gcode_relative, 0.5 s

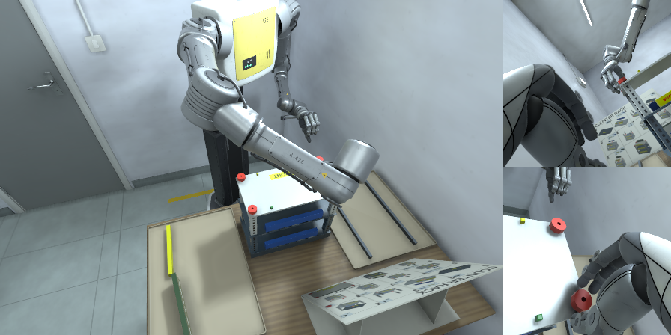R 648 -196 279, 0 0 -100, -32 95 0, 33, tips 15 26 134, 26 75 136, 7 76 136, -11 45 65. L 370 80 163, 75 -52 -42, -34 24 -91, 19, tips 12 -8 134, 22 -42 120, 5 -43 116, -11 -41 115. Base. Camera 825 -733 871, -50 50 -71, 72 70 -2

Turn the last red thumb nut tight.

T1 G91 G1 X0.4 Y1.7 Z0.1 A0.2 B0.0 C55.1 S33.5
T1 M100 (middle) 0.0 -1.5 0.0
T1 M100 (ring) 0.0 -1.5 4.1
T2 G91 G1 X-0.1 Y0.4 Z0.0
